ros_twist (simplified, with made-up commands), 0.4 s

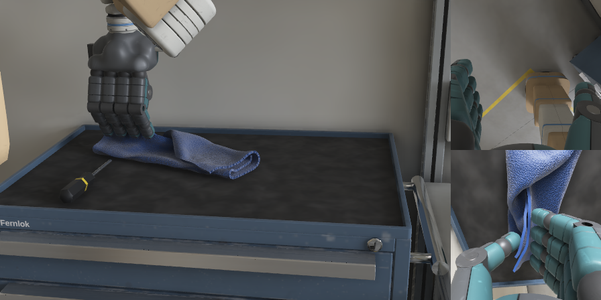R 521 -565 63, 0 -1 -100, -61 79 -1, 15, tips 0 -22 180, 43 19 183, 14 19 183, -14 19 183, -43 19 183. L 653 241 98, 0 0 -100, 0 -100 0, 156, tips 0 97 180, 43 -93 183, 14 -93 183, -14 -93 183, -43 -93 183. Camera -586 -41 407, 79 -53 -32, -57 -82 -3

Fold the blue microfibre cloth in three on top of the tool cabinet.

right_twist: {linear: {x: 0.016, y: 0.006, z: 0.018}, angular: {x: 0.00, y: 0.00, z: 0.00}}
right_gripper: {position: 0.015}
right_thumb: {thumb_x: 0.000, thumb_y: 0.000, thumb_z: 0.000}
right_index: {index_x: 0.000, index_y: 0.000, index_z: 0.000}
right_middle: {middle_x: 0.000, middle_y: 0.000, middle_z: 0.000}
right_ring: {ring_x: 0.000, ring_y: 0.000, ring_z: 0.000}
right_little: {little_x: 0.000, little_y: 0.000, little_z: 0.000}
left_twist: {linear: {x: 0.000, y: 0.000, z: 0.000}, angular: {x: 0.00, y: 0.00, z: 0.00}}
left_gripper: {position: 0.156}
left_thumb: {thumb_x: 0.000, thumb_y: 0.000, thumb_z: 0.000}
left_index: {index_x: 0.000, index_y: 0.000, index_z: 0.000}
left_middle: {middle_x: 0.000, middle_y: 0.000, middle_z: 0.000}
left_ring: {ring_x: 0.000, ring_y: 0.000, ring_z: 0.000}
left_little: {little_x: 0.000, little_y: 0.000, little_z: 0.000}
